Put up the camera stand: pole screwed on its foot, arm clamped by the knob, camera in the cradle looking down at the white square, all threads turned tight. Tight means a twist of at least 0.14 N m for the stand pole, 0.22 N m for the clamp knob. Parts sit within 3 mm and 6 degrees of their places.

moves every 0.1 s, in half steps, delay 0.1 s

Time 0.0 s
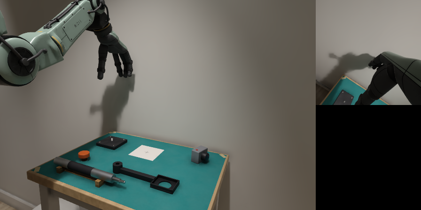C512 R456515464500600500544500590115t519487648i527625649m505626650r484626645e422502365

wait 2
Ri501500500m501500500r500488501
Ri502500500m502500500r500451492
Ri503500500m502500500r502430465
Rm502500500r503440438
Rr504472445
hold
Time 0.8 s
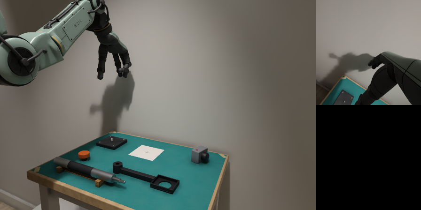C512 R456515464500600500544500590115t519487647i530625649m508626650r487549598e422502365

Rr500500491
Ri500499500r500500497
R498510486t500504501i500494501m500496500
R497524466t500507501i500491501m500493500
R498536444502500502500t500510501i500489500m500490500
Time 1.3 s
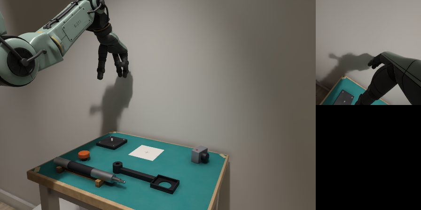C512 R456517462500600500544500590114t520489648i530621650m508624650r487548580e421504362

R496546428502500504500t500510500i500489500m500489500
R494552418502500506500t500510500i500490500m500489500
R494554416502500508500t500510500i500490500m500489500
R496554416504500510500t500511500i500489500m500489500
R496554414504500512500t500511500i500489500m500489500
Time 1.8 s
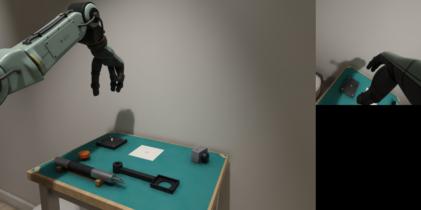C512 R455530441495600503544500590081t520505649i530603650m508606650r487548580e416514338

R496552414506500514500t500511500i500489500m500489500
R496552414507500518500t500510500i500490500m500489500
R498552412507500524500t500510500i500495500m500494500
R499552410509500526500t500508500i500496500m500495500
R498554412513500528500t500502500m500496500
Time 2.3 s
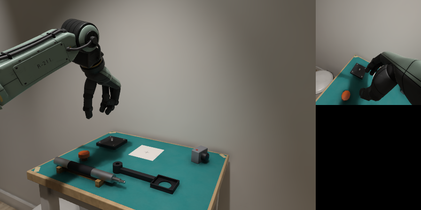C512 R453544417477597510544501590050t520521649i530589650m508591650r487548580e405517316

R498558414513500528500t500498500i500499500m500499500
R498560422511498524500t500505499i500497499m500497499r500500499
R498560434509498520500t500501500i501500500m500499500r499500500
R497556454506500512500t500503500i500499500m500498500
R499550476502500504500t500499500i500501500m500500501r500500501
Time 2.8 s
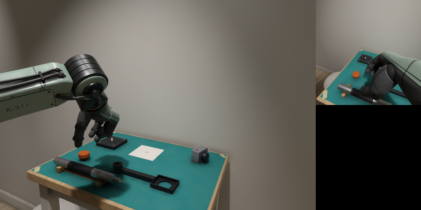C512 R451560396456587521543499590043t520525648i531587650m508588650r486548579e395517308

R498534492i500501500
hold
R500502500498500500500
hold
hold
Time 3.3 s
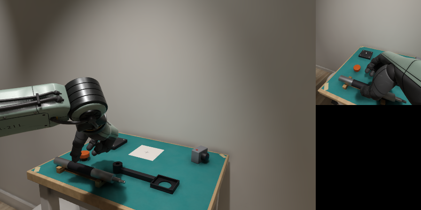C512 R451566394455587521543500590044t520524648i531588650m508588650r487548580e394517308

R500508502
R500522502
R500532502
R500534502m500499499
R500532502t500501500i500499500m500498499
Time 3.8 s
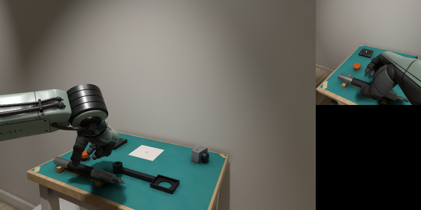C512 R451571395455587521543500590044t520524648i531588650m508588650r487548580e395517309

R500530500t500505500i500497500m500497499r500500498
R500522500t500503500m500498500r500500499
R500514500t500503500
R500506500t501511498i499494499m500494499r500500498
Rt500501500i500499500m501500500r500500501
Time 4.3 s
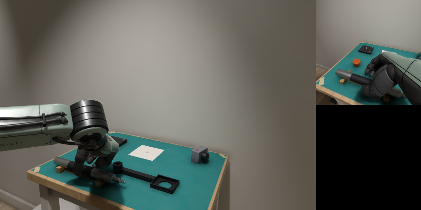C512 R451577395455587521543500590037t520528648i531585650m508585649r487548579e395517309

Rt500507499i500496499m500497499r500500499
Rt501512498i500495499m500496499r500500497
Rt501521494i499491498m499491497
Rt502520494i499492498r500500496
Rt502522494i499492499m500492498r500500497
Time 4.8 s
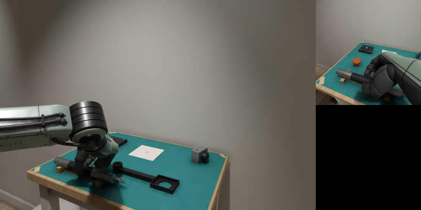C512 R451577394455587521543500591021t520535647i530575648m508576647r487548575e395517309

Ri500494499r500500497
Rm500494499r500501497
R504494506t501521493i499494498r500501497
R502482506r500501497
R502466506r500501497
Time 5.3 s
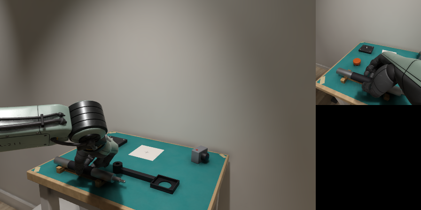C512 R451576394455587521543500590018t520537647i530574648m508575648r487549570e395517309

R502454502t502520494i499491498m500489496r500501498
R500462498r500502499
R500482498i499490497r500502499
Ri499490497
hold
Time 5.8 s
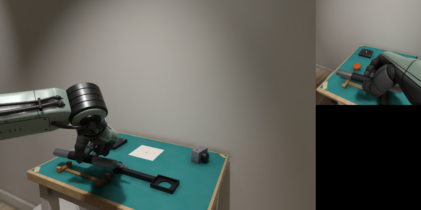C512 R451568395455587521543500590018t520538647i530574649m508576649r487552568e394517308

hold
R500492502502494494500
R498484506506488486500
R498476514511482480500
R499472522511478474500
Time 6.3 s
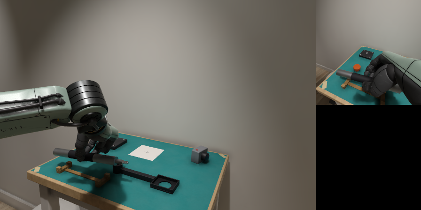C512 R451566396460589521537494593017t520538647i530574649m508576649r487552567e394517308

R501466530511476472500
R501464536511476474500
R503460542513478474500
R501460544513478474500
R501460546513476472500
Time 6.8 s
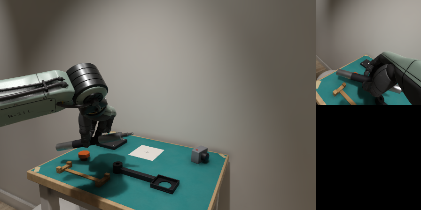C512 R452557406479595524512478597017t520538648i530574649m508576649r487552567e398517310

R503460546513476472500
R503462548511478472500
R503464548511478472500
R501468546513478474500m499488495
R501472544513478474500
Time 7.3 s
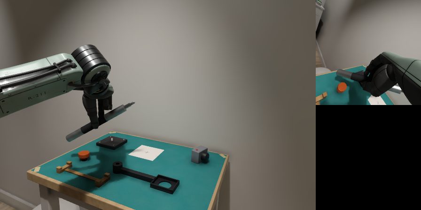C512 R454547419499595532482469593017t520538648i530574649m508576649r487552567e405517315

R501474544513478472500
R501476544513478472500
R501480540513478472500
R501484540513478472500
R501488538511480472500
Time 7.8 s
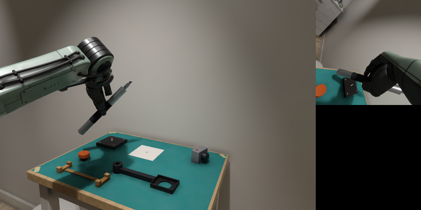C512 R455540432516588544454467583017t521538648i530574649m508575649r487552567e409517321

R501488536511480470500
R501492534513478470500
R503496534513478472500
R501500532511480472500
R501502528511480472500
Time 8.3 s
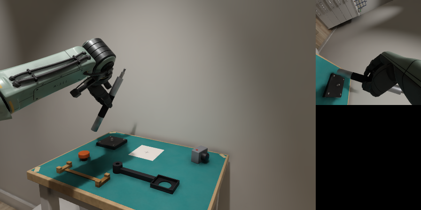C512 R456538443529577558431475568017t521538648i530574649m508575649r487552567e413516325

R501506526513478472500
R499508526513478470500
R499514522511480470500
R499516518511480472500
R502522512511484478500
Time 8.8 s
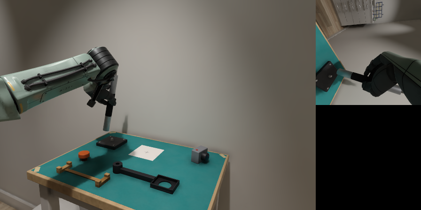C512 R456540450535560572414491550017t521538648i530574649m508575649r487552567e414516328

R502528506506490486500
R500522500502496494500
hold
R500500500
R500500500500500500500
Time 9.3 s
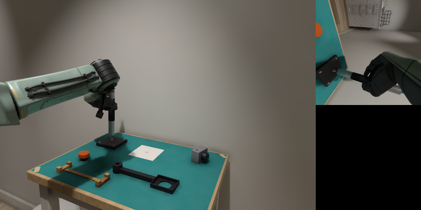C512 R456545452535554576410497544017t521538648i530574649m508575649r487552567e414516328

hold
hold
R500502500500500498500
R498508498498500496500
R498512498
R500512498498500496500
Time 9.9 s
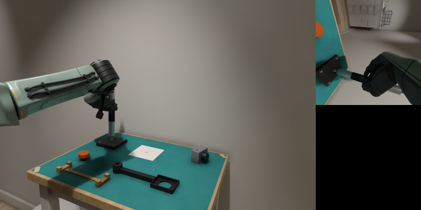C512 R456546452536554576410499544017t521538648i530574649m508575649r487552567e414516328

R500512498
R498514498
R498510500
hold
hold
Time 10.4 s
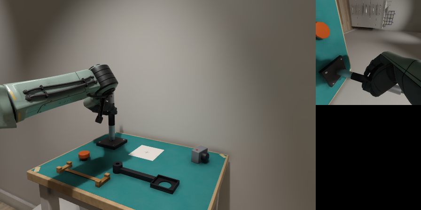C512 R456549452537554576410500544017t521538648i530574649m508575649r487552567e414516328

hold
R500504498
R500508498500502500500
R498506500500512500500
R496504502500522500500t501520494m499488494
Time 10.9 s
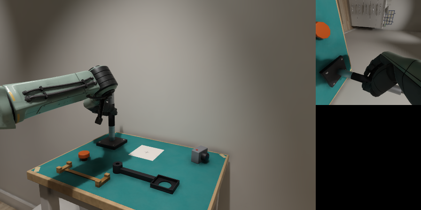C512 R456550452540554574412500547017t521538648i530574649m508575649r487552567e413516327

R496504504500528500500
R496504504500530500500
R496502504500530500500
R496502504500528500500
R496504504500528500500
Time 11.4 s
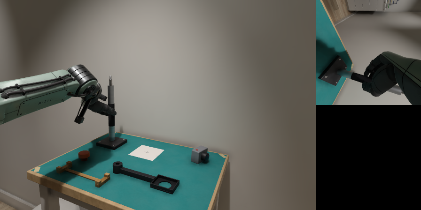C512 R455550452558554561428500569017t520537648i530573649m507575648r487552567e408517322

R498502504500526500500t501515495i499494498m500491496
R498500502500516500500t501505499i500498500m500497499
Rt500499500i500501500m500501500
R502500500
R502498500i500501500m500501500
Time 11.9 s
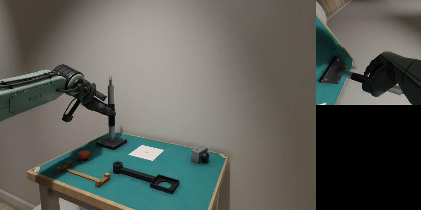C512 R455550452565554553437500578021t520536648i530575649m507576648r487552567e406517321

Rt500499500i500501500
R500496500t500497500i500503500m500502500
R500478498490496508500t500492500i500508500m500508500r500498503
R498458496480490517500t500489500i500513500m500512500r500497507
R496442496475486523500t500490500i500511501m501510501r500497508
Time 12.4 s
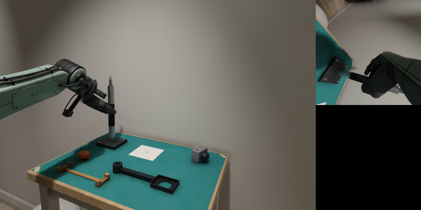C512 R455545451560562551434502575036t520528648i530583649m507584648r487550570e408517324

R496438494473486523500r500498508
R498436494471486523500
R498438496471486523500i501501500r500500504
R502446500471488523500
R506452504471486523500
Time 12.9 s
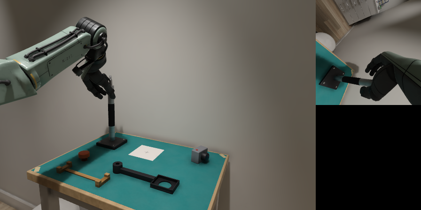C512 R453530450538584539424504565048t520522648i531590650m508589649r487548579e419512342

R510460508471486523500
R512468510469486523500
R516478512469486521500
R518486514471486521500i500499500
R516494516473486521500t500504500i500495500m500496500
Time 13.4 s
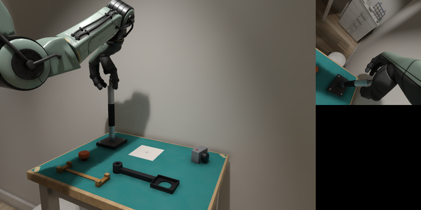C512 R456523452515597518415504552048t520522648i531590650m508589649r487548580e434500363

R514498514473486521500
R512508510478488517500t499504500i500495500m500496500
R508518508484492512500t499503500i500496500m500496500
R502516502490496506500t500503500m500496500
R500506500
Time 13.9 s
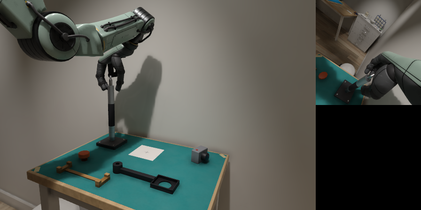C512 R458526454500600500410500543036t519528648i531583650m508583649r487548580e442488375

Rt500499500m500501500
Rt500505499i499496499m500498499r500500499
Rt500500501i500499500m500500501r500499500
R500500500t500501500i500499500m500500501r500499500
Rt501507499i500496499m500496499r500500498
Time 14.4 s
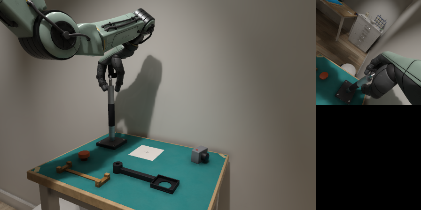C512 R458526454500600500410500543033t519529649i531580650m508582650r487548580e442488374

Rt500501500i500499500m500498500r500501500
Rt500503500i500497500m500495500
Rt499504501i500498501
Rt500503500i500497500m500495500r500500501
Rt500503500i500496500m500495500
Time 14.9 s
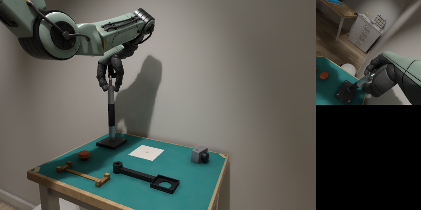C512 R458526454500600500410500543021t520536648i531576650m508576650r487549580e442488374

Rt500504500i500496500
Rt500503500i500501500
Rt500499500i500499500
Rt501509497i499494498m500494497r500500498
Rt502516495i498490497m499491496r500500496
hold
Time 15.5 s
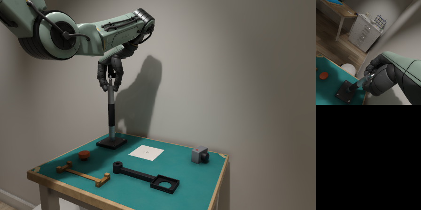C512 R457526454500600500410500543015t520539648i531574650m508572649r487549578e442488374

Rt501515496r500500496
R500500498500526500500m500493497r500500497
R500500498500562500500i499491497r500500497
R500500498502580500500t502516495m500493497r500500497
R498500498502584500500t502517494i499490497m500492497r500501497
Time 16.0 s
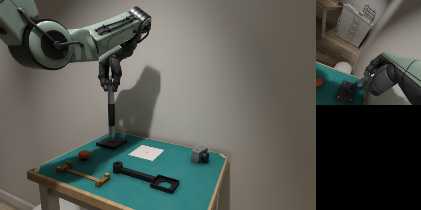C512 R458526453500600500433500574014t519539648i531574650m508571649r487549573e437496366

R498500498500584500500t502518494r500501497
R498500500500582500500i498490497r500501497
R498500500502578500500t502516495r500501497
R498500498500576498500
R496500500500576498500i498491497r500502499
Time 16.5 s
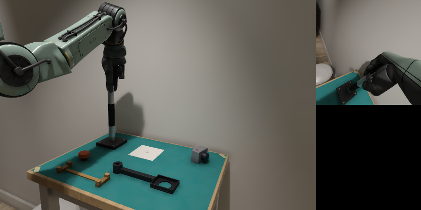C512 R457526453500600500504500600014t519539648i531574650m508572649r487550568e425507354

R498500500500574498500t502515495m500493497
R498500500500574500500
R498500502500574500500
R498500502498574498500
R496500502498574498500
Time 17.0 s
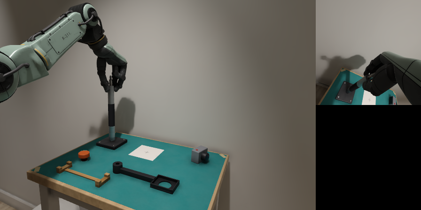C512 R457526453499600501569500572014t519539648i531574650m508571649r487552568e417508355

R498500502498576500500
R498500502498580500500
R498500502498582498500t502511497i499494498m500495498
R498500502498582500500t500503499i500498499m500499499
R498500502498576500500t500499500i500501500m500501500
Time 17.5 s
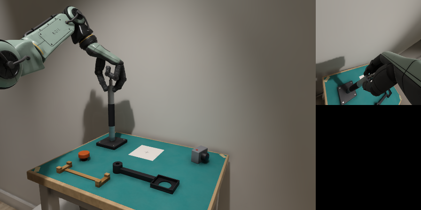C512 R457526453500600501600500504015t519538648i531574650m508572649r487552568e413501368

R498500502498518500500
R500500502498452500500i500501500m500501500
R500500498498420500500t501499500i500501500m500501500
R500500498498416500500t500498500i500503500m500502500
R500500498500418500500t500497500m500502500
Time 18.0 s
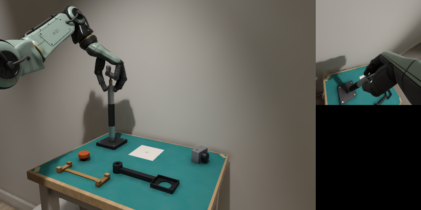C512 R457526453500600500592500538020t519536648i531576650m508574650r487552568e414505362

R500502500502420500500t500499500
R502502500500422500500m500501500r500499501
R502500498500424500500m500503500r500498505
R502500498500426502500t500499500i500501500r500499506
R502500500500428502500r500499506
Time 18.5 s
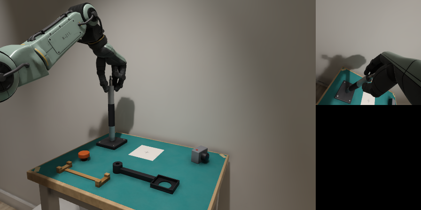C512 R457526453501600500542500591024t519535648i531578650m508578650r487550572e419508353

R502502502500428502500r500499506
R500502500500426502500r500498505
R500500500500424502500r500499504
R502500500500422502500
R502500500500420502500r500500501
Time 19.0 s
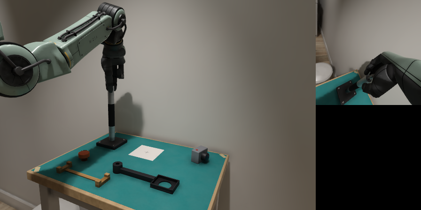C512 R457526453501600500472500596025t519534648i531579650m508579650r487549579e430504358

R502500502498418502500
R502500502498414502500i500499500m500498500
R500500500498414502500t501503500i500496500m500495500
R500498500498418502500
R500498500500446502500t500503501i500496500m500495500
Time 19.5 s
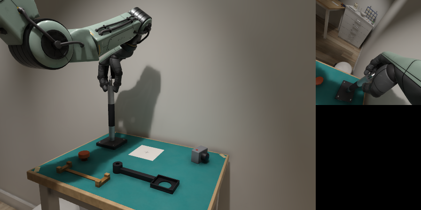C512 R458527453500600500412500547020t519536648i531576650m508575650r487549579e442489373

R500498500t500502501i500496500
R498498498498498500500t500503500i499500500m500499500
R500498498t501506498i499497499m500497499
R500500500500502500500t502515495i498493498m500493497r500500496
R500500500500528500500t502513496i499493498
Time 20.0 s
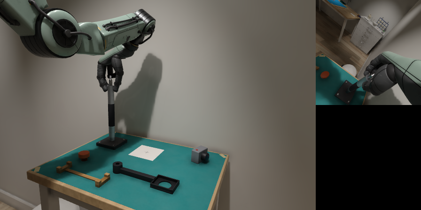C512 R457527454500600500408500539016t519538648i531574650m508572650r487549579e443487375

R500498498500562500500i499493498
R500498496500580500500t501513497i499492498r500500497
R500498496500586500500t501515496m499492497r500500497
R498500498500586500500t502517495i499491497m499491496r500500497
R498500498500582498500t502515495r500501497
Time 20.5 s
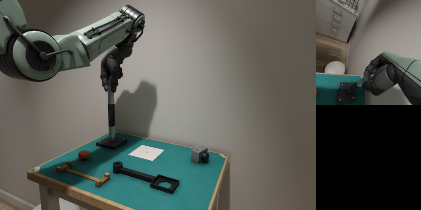C512 R457527453499600500457500590014t519539648i531574650m508572650r487549573e433501361

R498498498500580498500t502513496i499493498m500493497r500501497
R498500500502578498500t502512497r500501497
R498500498500574498500t502511497m500494498r500501497
R498498498500572500500i498494498
R498500500500574500500t502510497r500501498
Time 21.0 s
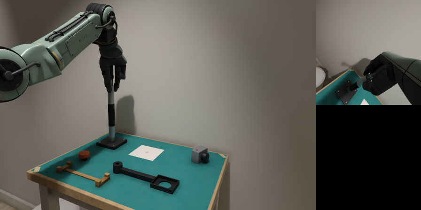C512 R457527453499600500528500596015t519539648i531574650m508572650r487550568e422508353

R498500500500574498500t502509497r500501499
R498500500498574498500m500495498
R498500500498576498500t502510497
R498500502498576498500t502512497i499493498m500494498
R498498502498578500500t502514496i499492498m499493497
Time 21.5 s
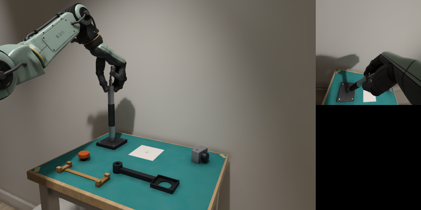C512 R457527453500600501585500553015t519538648i531574650m508571650r487551567e415507358

R498498502498582500500t501512497i499494498m499495498
R498500502498586498500t500504499i499498499m500498499
R498498502498584498500t500499500i500501500m501501500
R498498502498534500500
R500500500498464500500t501499500i500501500m500501500
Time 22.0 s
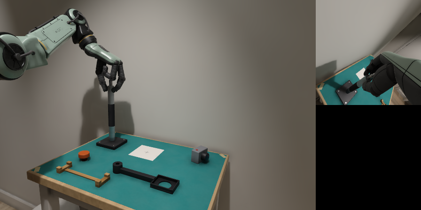C512 R457527453500600501600500491018t519537648i531575650m508573650r487551567e413499371

R500500498498424500500i500501500m500501500
R500498498500416500500t500498500i500503500m500503500
R500500500500416500500t500497500i500503500m500503500
R500502500500420500500t500498500
R502502500500424500500m500503500r500499504
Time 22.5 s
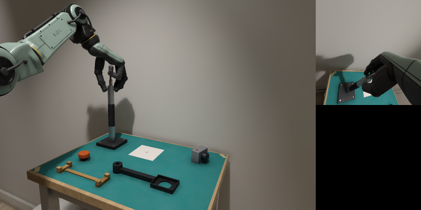C512 R457527453500600500578500562024t519534648i531578650m508576650r487551567e415507357

R502500498502424500500r500499506
R502500498502426502500m500502500r500499507
R502500500500426502500r500499507
R502502502500426502500r500499506
R502500502500428502500r500499504
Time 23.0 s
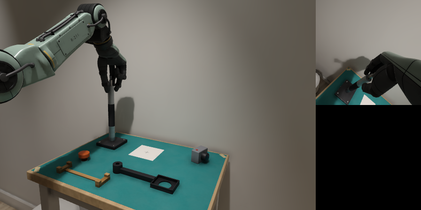C512 R457526453500600500518500598025t519534648i531578650m508578650r487549577e423508353

R502500500500426500500r500499502
R502500500500422500500
R502500500498420502500
R502500500498418502500
R502500502498414502500t500501500i500499500m500498500
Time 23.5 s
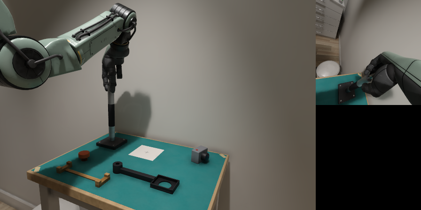C512 R457527453501600500447500585025t519534648i531578650m508579650r487548579e434500362

R502500502498414502500t500504500i500495500m500495500
R500498500500416502500m500495500
R498498500500440502500t500504500i500495500m500496500
R500498500498474502500t500499500i500499500m500499500
R500498498498516500500t501509497i499494498m500495498r500500499
